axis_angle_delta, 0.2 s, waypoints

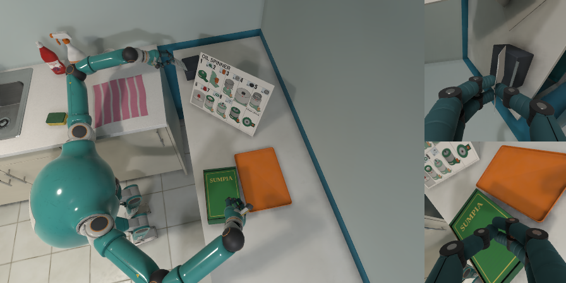R 629 -343 166, 36 58 -73, 44 -79 -42, 0, tips 0 -5 145, 12 4 147, -12 5 146. L 636 497 187, 81 11 -58, -58 -1 -81, 0, tips 0 7 144, 12 -7 146, -12 -6 146. Base. Camera 486 -545 1164, 15 44 -89, 92 -39 -4

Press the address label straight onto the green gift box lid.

right position: 0.0 0.0 0.0; thumb: 0.0 0.2 -0.1; index: 0.0 -0.2 -0.1; middle: 0.0 -0.1 0.0
left position: -2.6 -4.4 1.0; rotation: 0.47 0.50 -0.73 2.1; thumb: 0.0 -0.6 -0.3; index: 0.0 0.5 -0.2; middle: 0.0 0.6 -0.3
base: 0.0 0.0 0.0
